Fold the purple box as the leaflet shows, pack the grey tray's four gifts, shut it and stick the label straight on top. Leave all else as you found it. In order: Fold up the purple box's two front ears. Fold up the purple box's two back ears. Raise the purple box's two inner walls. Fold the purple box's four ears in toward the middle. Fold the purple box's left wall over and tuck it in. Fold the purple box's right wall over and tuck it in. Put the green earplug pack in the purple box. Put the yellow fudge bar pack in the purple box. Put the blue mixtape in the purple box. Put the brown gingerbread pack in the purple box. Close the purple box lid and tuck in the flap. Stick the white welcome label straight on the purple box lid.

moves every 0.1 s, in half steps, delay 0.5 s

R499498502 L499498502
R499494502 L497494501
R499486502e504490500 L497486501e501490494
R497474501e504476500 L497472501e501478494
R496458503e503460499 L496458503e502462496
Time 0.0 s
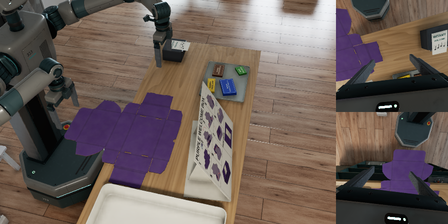C547 R378788521500600500536500593128e319734462 L482789616500600500536500593128e439734688

R496446503e504448500 L498446504e500450496
R498432504e504440502 L498434504e501442494
R499428502e504438502 L499428502e500438491
R499432502e504440502 L497432501e500440491
R497438501e504444502 L497436501e501444494
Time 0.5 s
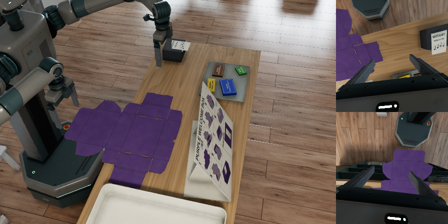C547 R378786521500600500536500593128e319731462 L482786615500600500536500593128e439731688

R497440501e504446500 L497440501e501446494
R499440502e504444500 L499440502e501446494
R499444502e504446500 L499444502e503446495
R498442504e504444500 L499442502e501444494
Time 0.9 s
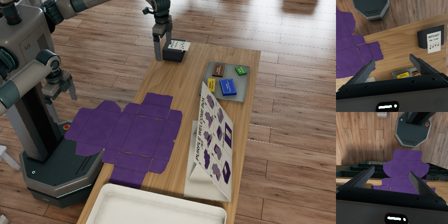C547 R378776521500600500536500593128e319721462 L482776616500600500536500593128e439721688

R496442503e504444500 L496442503e501446494
R496440503e504444500 L496442503e501446494
R497440501e504444500 L496440503e501446494
R499442502e504444500 L499442502e501446494
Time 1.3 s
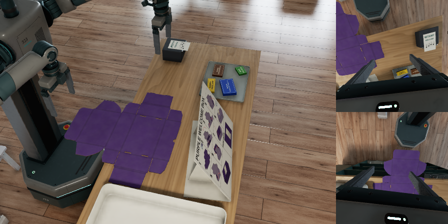C547 R378766521500600500536500593128e319712462 L482766615500600500536500593128e439712688

R499442502e504444500 L499442502e501446494
R499444502e504444500 L499444502e501446494
R499446502e504446500 L497446501e503448495
R498454504e504450500 L496454503e502450496
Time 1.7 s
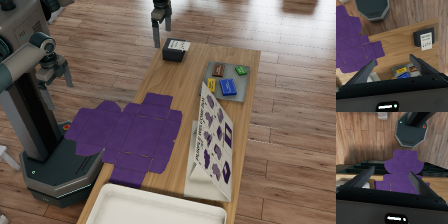C547 R378757521500600500536500593128e319703462 L482757616500600500536500593128e439703688

R496466503e504462500 L496466503e502464496
hold
L499490502
hold
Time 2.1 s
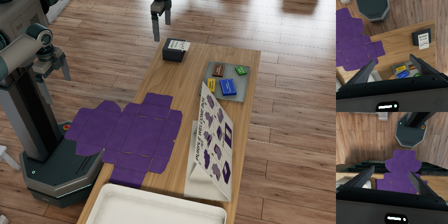C547 R378748521500600500536500593128e319693462 L482748615500600500536500593128e439694688

hold
hold
L496496503
hold
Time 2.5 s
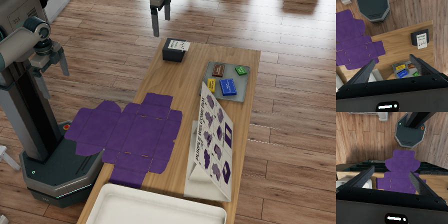C547 R378743521500600500536500593128e319689462 L482743616500600500536500593128e439689689

B503497501
B510491503
R501498498 B519482506
B528474509
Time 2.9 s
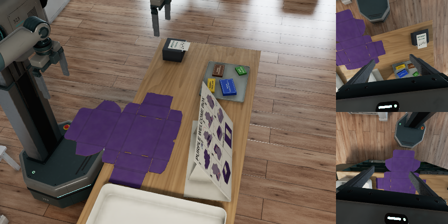C547 R378743521500600500536500593128e319689462 L482743615500600500536500593128e439689688

B536467511
B542461513
B546458514
B547457515
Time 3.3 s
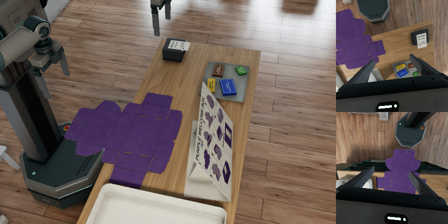C547 R381742518500600500535500594128e323689457 L484742614500600500535500594128e441689685

B546458514
B543460513
B539465512
B532471510
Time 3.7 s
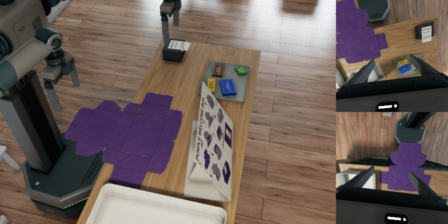C547 R396743498500600500532500595128e340689437 L495743598500600500531500595128e449689669

B524478507
B514486505
hold
hold
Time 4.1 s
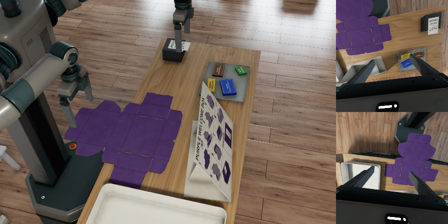C547 R413743479500600500528500596128e358689416 L508743583500600500528500596128e459689653

hold
hold
hold
hold
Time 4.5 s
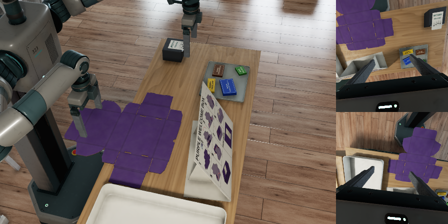C547 R419743473500600500526500596128e366688409 L513743578500600501526500597128e462689647

hold
hold
hold
hold
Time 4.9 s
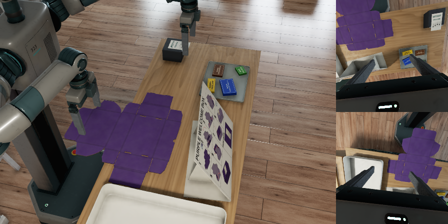C547 R419742474500600500526500596128e366689409 L512743579500600500526500597128e462689647

hold
hold
hold
R517498502501516498500 L494508503500516500460
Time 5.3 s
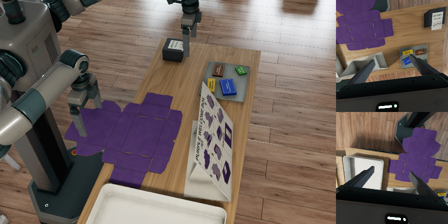C547 R419743473500600500526500596128e365689409 L512743578500600500526500597128e462689647

R536496506503532495500 L489516508500532500460
R553496506504544493500 L485524510500544500460
R561498508502548492500 L487528511500548500460
R564498507502550492500 L486530509500550500466
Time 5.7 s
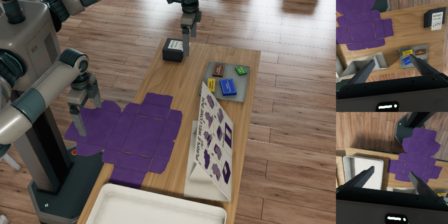C547 R419743473500600500526500596128e366689409 L512743578500600500526500597128e462689646

R562498506502550492500e532490517 L486528509500550500500
R561496505503550490500e529488518 L485526508500552500500
R561496505503550490500e529488518 L484526509500552500500
R561496505503552490500 L484528509500552500500
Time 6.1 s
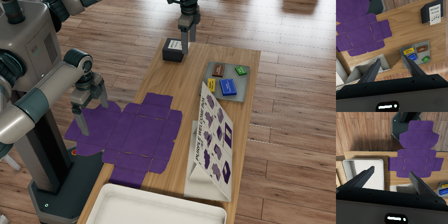C547 R426742474503600501545498589128e369688410 L511746579500600500545500589054e462691649

R561498505505552491500 L486528509500550500500e499514511
R562498506505550491500 L488528509500550500500
R563498505505550491500 L486528509500550500500
R563496505505550491500 L485528508498550499500
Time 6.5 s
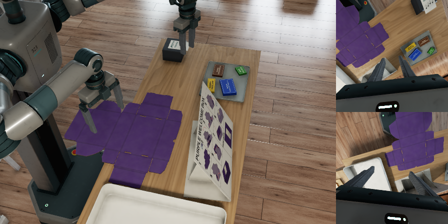C547 R436742475507600501568494573128e373686413 L509751580500600501569500573050e462695651

R563496505505550491500 L485528506498550499500
R563498505505550491500 L485528506500550500500
R564498507505550491500e539488528 L485528506500552500500
R565498506505550491500 L486530504500552500500
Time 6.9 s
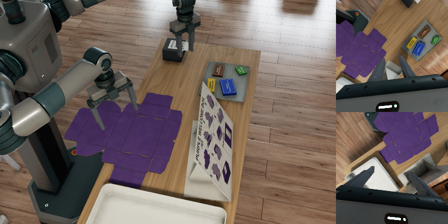C547 R447742475512599501586489551128e378685416 L507756582500600501586500551050e462697654

R567498507507550490500 L486530504500550500500
R567500507507550490500 L486530501498550499500
R569500508508550489500 L486528501498550499500
R569500508510548490500 L485530499498550499500
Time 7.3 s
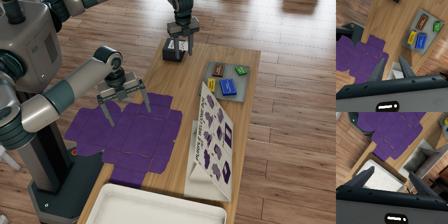C547 R457742476516599500596485524128e384684419 L505761583500600500597500524050e462700656

R570500508510548490500 L487528500498550499500e501516503
R571502507513548489500 L486530497498550499500
R573502508513548489500 L486530497498550499500
R575502509514548487500 L486532497498550499500
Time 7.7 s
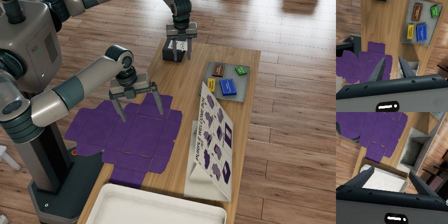C547 R469742477520598499598480496128e390683423 L503766583500600499600500496050e462704658

R575502509514548487500e541504534 L485530494499552497500
R577504510514548487500e540504535 L486530492499552497500
R577504510514546487500 L486530492498550499500
R577504510517546486500 L486532492498550499500
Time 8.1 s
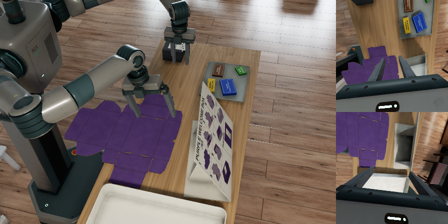C547 R481743478525597499592476468128e395684428 L501771582501600498595499468050e462707659

R578504511517546486500 L487532491498550499500
R578502511517546484500 L486532488498550499500
R578504511517546486500 L486532488496550498500
R577504510517548486500 L486530488496550498500e502518496
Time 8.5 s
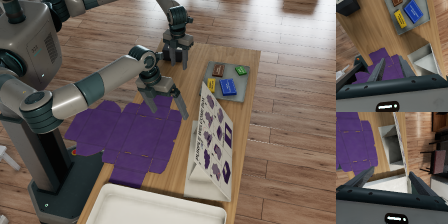C547 R493744479531595499578474443128e401684433 L499776581501600498582498442050e462710660

R578504508517548486500 L486532488496550498500e502518496
R578504508515548485500 L487532486496550498500e504520493
R578504508515546485500 L485532485496552498500e503518490
R578502508515546485500 L485532485496552498500e503522490
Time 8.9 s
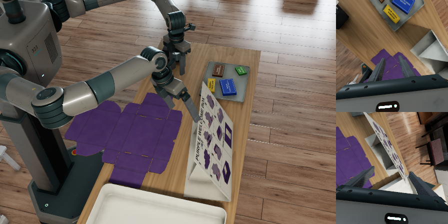C547 R507745481537593499559476423128e408686438 L498782580501600496562497422050e462713660

R578502508517546486500 L485532485496550498500e505524487
R578502508517546484500 L485532485496550498500e505522487
R576504507517546484500 L486532483497550496500
R576504507515546485500 L486532483497550496500
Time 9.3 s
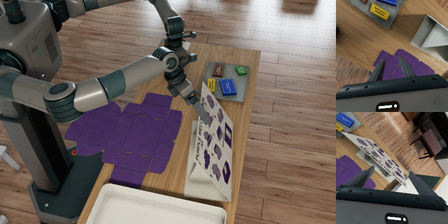C547 R520746482543590496534480408128e414688446 L496787578500600494538495408050e462716660

R576504507515548485500 L485532485496550498500
R576504507515548485500 L485532485498550499500
R571504507515544485500 L487530486498548499500
R550500504510532490500 L490522490498536499500
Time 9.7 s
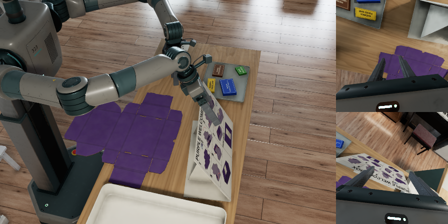C547 R533747483548588493508488401128e421691455 L494793575499600493510493401050e462719659

hold
hold
hold
hold
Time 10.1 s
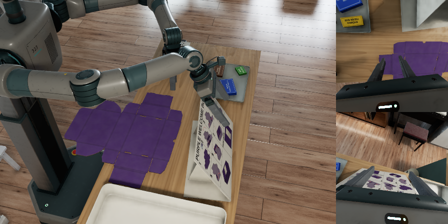C547 R546748484551585488481497402128e428695469 L492798573498600492482492402050e463722657

hold
L498498499
hold
hold
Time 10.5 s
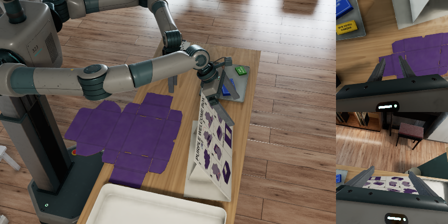C547 R549748484552584485474500404128e430696474 L492800572497600492474491404050e463723657

hold
R492496498 L495496497
L495494497
R492496498
hold
L496498500
hold
